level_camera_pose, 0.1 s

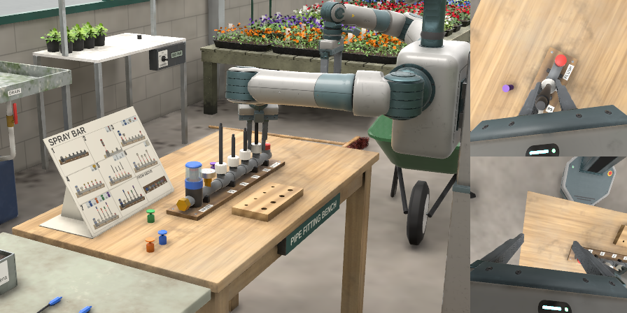R 343 572 2602, 0 100 0, -44 0 -90, 128. L 75 747 2422, -2 96 29, 100 0 7, 37. Base. Camera 842, 0 31 95, 100 0 0
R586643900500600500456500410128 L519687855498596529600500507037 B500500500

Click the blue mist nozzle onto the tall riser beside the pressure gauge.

R586643901500600500456500410128 L519687855498596529600500507052
